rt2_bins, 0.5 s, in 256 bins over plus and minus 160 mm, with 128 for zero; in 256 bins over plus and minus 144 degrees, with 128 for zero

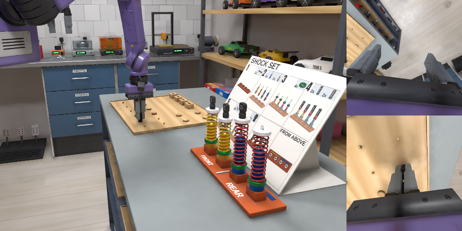R 428 -295 854, 0 0 -100, -79 61 0, 8. L 490 166 1153, 0 0 -100, 0 100 0, 94. Base. Camera -474 -966 1220, 82 48 -31, 50 -86 0

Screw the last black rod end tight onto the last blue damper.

0 128 128 149 128 128 128 255 128 128 128 128 128 128 0 128 128 128
